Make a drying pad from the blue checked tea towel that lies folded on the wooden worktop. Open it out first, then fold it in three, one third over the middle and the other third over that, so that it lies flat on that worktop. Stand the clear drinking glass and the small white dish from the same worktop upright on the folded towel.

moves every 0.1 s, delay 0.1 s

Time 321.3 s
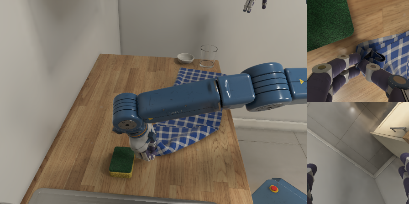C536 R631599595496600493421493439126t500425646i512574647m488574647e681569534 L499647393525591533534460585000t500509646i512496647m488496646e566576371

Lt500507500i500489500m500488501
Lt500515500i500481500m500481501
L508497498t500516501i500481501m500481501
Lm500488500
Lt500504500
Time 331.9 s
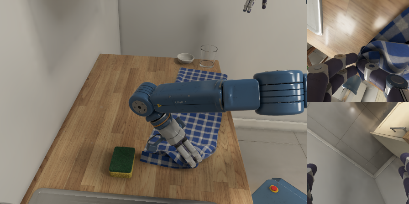C536 R631599595496600493421493439126t500425646i512574647m488574647e681569534 L530645380562576480478542588000t500508646i512492647m488493648e570574363

hold
L507496495
hold
hold
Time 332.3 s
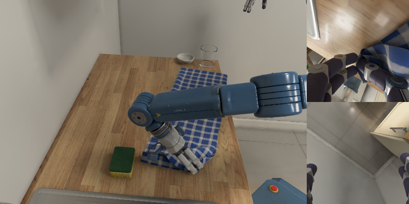C536 R631599595496600493421493439126t500425646i512574647m488574647e681569534 L531648379564575482478541589000t500508646i512492647m488493648e569576364

hold
L507495490495501498500
L508495484489502495500
L508494482487503494500
L507494483487504494500
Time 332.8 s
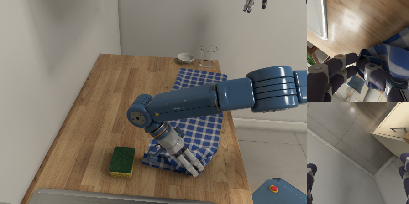C536 R631599595496600494421493439126t500425646i512574647m488574647e681569534 L532648375567569473482550585000t500508646i512492647m488493648e568575367

L507494483487504494500
L507495484488504495500
L506495488493502497500
hold
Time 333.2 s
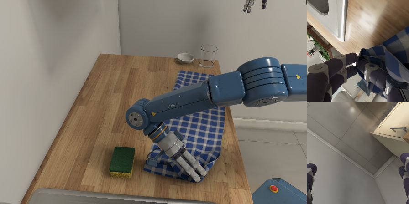C536 R631599595496600493421493439126t500425646i512574647m488574647e681569534 L532647370570558458492564576000t500508646i512492647m488493648e565575375

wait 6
Lt500491495i500505497m500507496
Lt500503498i500495499m500496498
Lt500515499i500486500m500485499
Lt500518500i500483501m500483500
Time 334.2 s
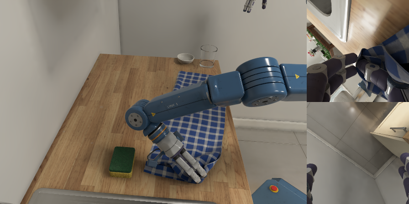C536 R631599595496600493421493439126t500425646i512574647m488574647e681569534 L532647370570558458492565576001t500509645i512490646m488491646e565575375

hold
hold
Lt500503500
Lt500502500
hold
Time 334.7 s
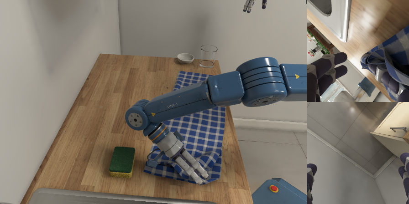C536 R631599595496600493421493439126t500425646i512574647m488574647e681569534 L532647370570558458492565576033t500526646i512475647m488476647e565575375

hold
L505488502t500499500
L504477511t500499500
L506471519499503501500
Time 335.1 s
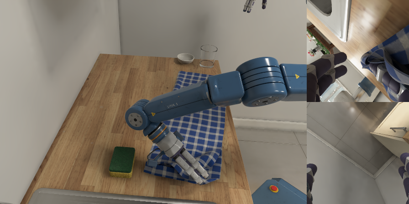C536 R631599595496600493421493439126t500425646i512574647m488574647e681569534 L532646370570558458492565576035t500527646i512475647m488475647e565575375

L509474523499509502500
L512481522499514503500
L513490519500516504500
L514497516502517503500
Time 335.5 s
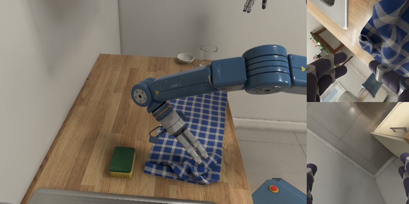C536 R631599595496600493421493439126t500425646i512574647m488574647e681569534 L533637380562560449499565576034t500526646i512475647m488475647e566567376

L514498515505517501500
L514498515507516500500
L514498516509515498500
L514498516511514497500
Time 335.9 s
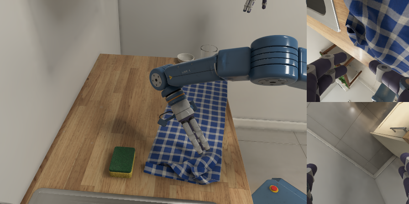C536 R631599595496600493421493439126t500425646i512574647m488574647e681569534 L537637389546565439517561577034t500526646i512475647m488475647e569561375

L514498515512513495500
L513498515512513494500
L512498514512513494500
L512498515512513494500
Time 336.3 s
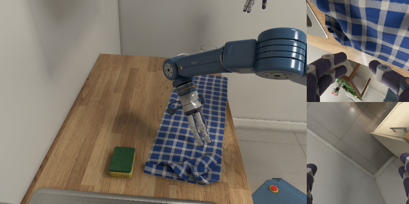C536 R631599595496600493421493439126t500425646i512574647m488574647e681569534 L541638398537572441537547580034t500526646i512475647m488475647e571557375

L512499514512513494500
L513499515512514494500
L512498514511513494500
L512498514511514495500
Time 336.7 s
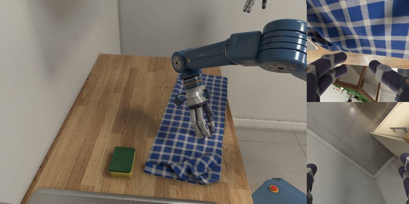C536 R631599595496600493421493439126t500425646i512574647m488574647e681569534 L545638406531579447556529577034t500526646i512475647m488475647e573553376

L512499514511514495500
L512499515510515495500
L511499515510515496500
L511499515510515496500
